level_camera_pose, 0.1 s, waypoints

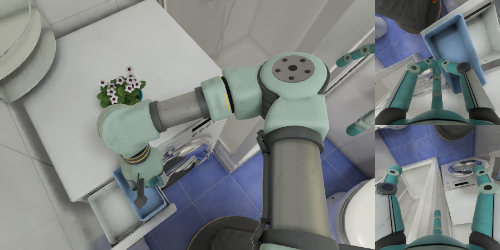R 335 322 201, 0 100 0, -99 0 16, 142, tips 0 -82 147, 71 41 147, -71 41 147. L -72 583 94, 13 96 -23, -80 -4 -60, 0, tips 0 8 146, 5 -4 145, -5 -5 144. Camera 1466, 3 92 40, 100 -3 0
R584580300500600500401500516142t500500500i500500500m500500500 L482646274513596477420496440000t500500500i500500500m500500500

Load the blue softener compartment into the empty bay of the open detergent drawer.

L482658273508598484420496440030t500475482i471518473m527517475
